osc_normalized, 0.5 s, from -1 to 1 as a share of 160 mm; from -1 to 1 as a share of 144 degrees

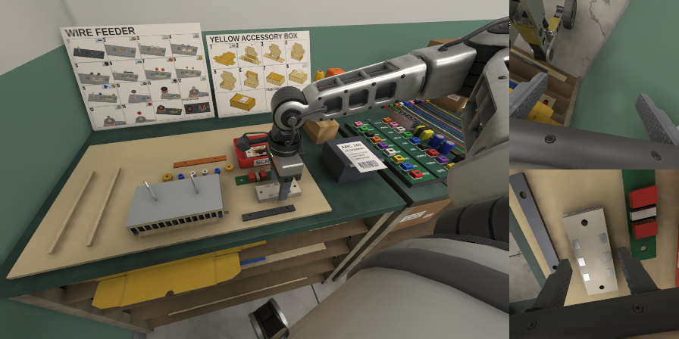R 351 -253 40, 0 0 -100, 95 -30 0, 58. L 20 375 246, 0 0 -100, 0 100 0, 110. Base. Head -30 45. Camera 110 -41 408, 61 -36 -70, -51 -86 0

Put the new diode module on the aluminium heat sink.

[0.000, 0.000, -0.068, 0.000, 0.000, 0.000, -0.06, 0.000, 0.000, 0.000, 0.000, 0.000, 0.000, -1.00, 0.000, 0.000, 0.000, 0.000, 0.000]
